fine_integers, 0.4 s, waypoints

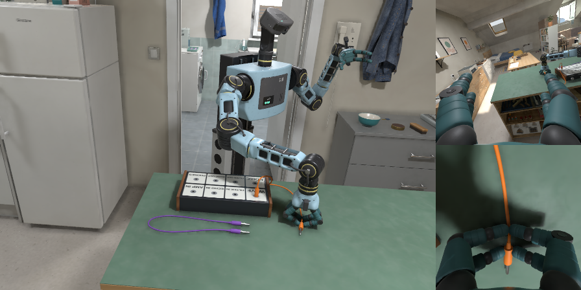R 554 -369 853, 0 0 -100, 85 52 0, 0, tips 19 -6 109, 19 8 109, -19 12 108, -19 -12 108. L 312 347 1291, 72 -69 -7, -68 -67 -29, 112, tips 19 66 131, 19 -66 131, -19 -66 131, -19 66 131. Base. Camera 976 -1209 1534, -64 65 -41, 70 72 5
55370,-36851,85252,15321,27396,-35,0,1857,-629,10913,1857,805,10906,-1857,1179,10832,-1857,-1212,10812,31204,34717,129124,18010,-10631,18946,11170,1858,6612,13103,1857,-6615,13100,-1857,-6615,13100,-1857,6616,13100,0,0,0

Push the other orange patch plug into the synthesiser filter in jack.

55390,-36856,86264,15290,27325,21,0,1857,571,9813,1857,-1023,9221,-1857,-665,9306,-1857,588,9312,31224,34693,129138,18005,-10642,18955,11170,1858,6612,13103,1857,-6616,13100,-1857,-6616,13100,-1857,6616,13100,3,-1,3
